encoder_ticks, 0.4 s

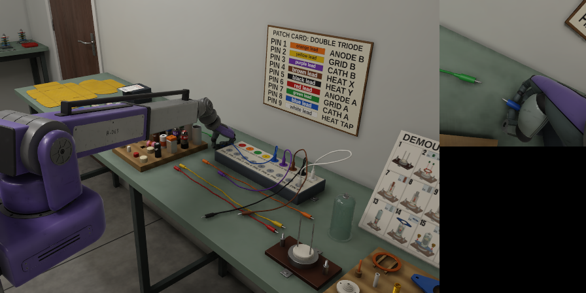R joints -13 77 279 -23 -49 55, 879 155 -5, 1 13 -99, 88 -48 -5, 4, tips 18 31 103, 18 64 103, 6 36 85, -9 31 77, -18 32 69. Torso joints 714. Base. Camera -275 -760 708, 70 57 -43, 63 -78 1
1899,2928,279,1782,1487,2677,4,18,31,103,18,64,103,6,36,85,-9,31,77,-18,32,69,714,0,0,2048

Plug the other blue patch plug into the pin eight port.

1899,2926,279,1783,1487,2676,0,18,37,102,19,59,103,6,33,78,-9,30,71,-16,30,62,714,0,0,2048
